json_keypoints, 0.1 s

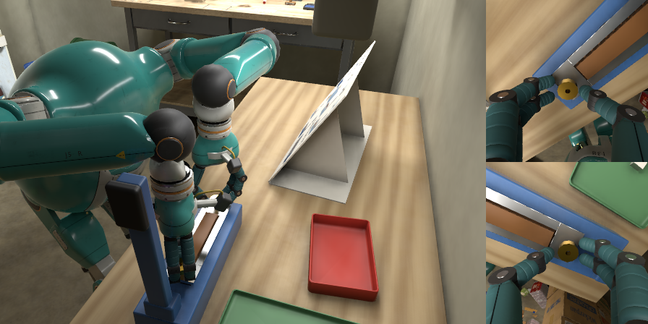R 535 -262 95, 0 0 -100, 72 -70 0, 31, tips 0 -25 146, 12 23 146, -12 23 147. L 484 -90 94, 0 1 -100, -49 -87 -1, 30, tips 0 24 145, 12 -23 147, -12 -23 146. Base. Camera 859 -596 588, -44 71 -55, 84 54 2
{"right": {"points": [534.9, -261.9, 214.5, 516.3, -243.6, 94.6, 553.0, -279.4, 94.4], "thumb": [0.0, -25.0, 145.5], "index": [11.5, 23.4, 146.4], "middle": [-11.5, 23.3, 146.9]}, "left": {"points": [483.5, -90.6, 214.1, 471.3, -111.5, 93.9, 496.3, -67.6, 94.4], "thumb": [0.0, 24.2, 145.3], "index": [11.5, -23.4, 146.5], "middle": [-11.5, -23.4, 146.2]}, "base": [0.0, 0.0, 0.000]}

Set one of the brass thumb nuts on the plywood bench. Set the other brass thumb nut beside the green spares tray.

{"right": {"points": [535.2, -262.4, 215.2, 527.2, -237.8, 95.3, 543.1, -286.2, 95.1], "thumb": [0.0, -24.8, 144.8], "index": [11.5, 23.0, 146.3], "middle": [-11.5, 22.8, 146.4]}, "left": {"points": [483.5, -90.6, 213.8, 462.5, -103.3, 93.6, 504.6, -76.1, 93.9], "thumb": [0.0, 23.5, 145.3], "index": [11.5, -23.1, 146.4], "middle": [-11.5, -23.5, 146.1]}}
